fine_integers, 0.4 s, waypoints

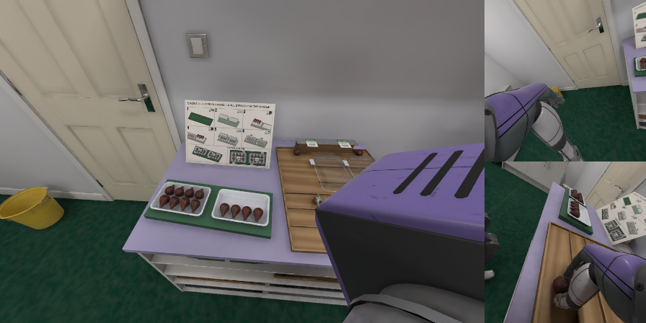R 123 -481 814, -7 -4 -100, 87 49 -8, 20, tips 15 23 125, 15 72 126, 7 43 74, -10 40 65. L 349 471 1181, 0 0 -100, -100 0 0, 96, tips 15 12 123, 21 -106 124, 4 -106 125, -13 -107 122. Base. Head -34 42. Camera 139 -47 1359, 61 -42 -68, -56 -83 0
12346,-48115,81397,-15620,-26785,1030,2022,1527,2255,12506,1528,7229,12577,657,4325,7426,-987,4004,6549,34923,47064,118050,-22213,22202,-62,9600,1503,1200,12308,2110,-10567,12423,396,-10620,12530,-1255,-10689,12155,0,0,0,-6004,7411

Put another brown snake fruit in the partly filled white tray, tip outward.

12344,-48118,81983,-15618,-26786,1031,328,1627,3456,12194,1628,6123,12261,660,4332,7013,-987,4004,6249,34925,47059,118051,-22214,22202,-61,9600,1503,1200,12308,2110,-10567,12423,396,-10620,12530,-1255,-10689,12155,-1,-2,0,-5984,7411
